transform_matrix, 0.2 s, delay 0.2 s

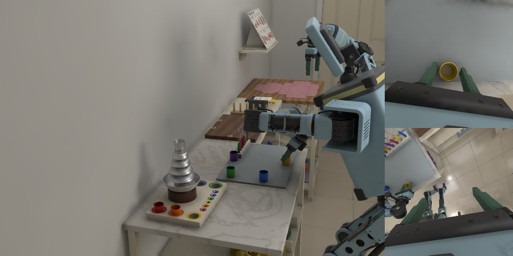R 386 -302 1196, 0 1 -100, 0 -100 -1, 110. L 370 31 850, 48 5 -87, 8 -100 -1, 54. Base. Camera -383 1779 1676, 56 -76 -34, -81 -58 -4
right matrix: 1.000 0.001 -0.002 0.386 0.001 -1.000 0.006 -0.302 -0.002 -0.006 -1.000 1.196; gripper: 0.110
left matrix: 0.871 0.084 0.485 0.370 0.068 -0.996 0.050 0.031 0.487 -0.010 -0.873 0.850; gripper: 0.054
base: 0.000 0.000 0.000

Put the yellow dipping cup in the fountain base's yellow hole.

right matrix: 1.000 0.001 -0.002 0.387 0.001 -1.000 0.006 -0.302 -0.002 -0.006 -1.000 1.196
left matrix: 0.871 0.084 0.485 0.370 0.069 -0.996 0.049 0.031 0.487 -0.009 -0.873 0.850; gripper: 0.037
